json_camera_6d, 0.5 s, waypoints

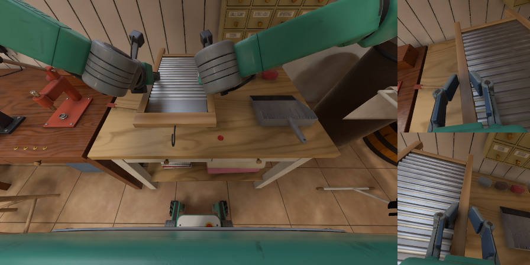R 35 -191 450, 0 -34 94, 100 -1 0, 23. L -163 -189 449, -1 -34 94, 100 -1 0, 23. Base. Head 0 55. Camera 496, 0 -57 -82
{"right": {"position": [0.035, -0.191, 0.450], "rotation": [-0.005, -0.940, -0.341, 1.000, -0.007, 0.003], "gripper": 0.023}, "left": {"position": [-0.163, -0.189, 0.449], "rotation": [-0.007, -0.939, -0.343, 1.000, -0.009, 0.003], "gripper": 0.023}, "base": [0.000, 0.000, 0.000], "head": [0.001, 0.959]}

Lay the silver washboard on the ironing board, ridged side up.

{"right": {"position": [0.037, -0.191, 0.450], "rotation": [-0.003, -0.940, -0.342, 1.000, -0.003, -0.002], "gripper": 0.000}, "left": {"position": [-0.161, -0.190, 0.448], "rotation": [-0.008, -0.939, -0.344, 1.000, -0.010, 0.006], "gripper": 0.000}, "base": [-0.039, 0.017, 0.052], "head": [0.000, 0.959]}
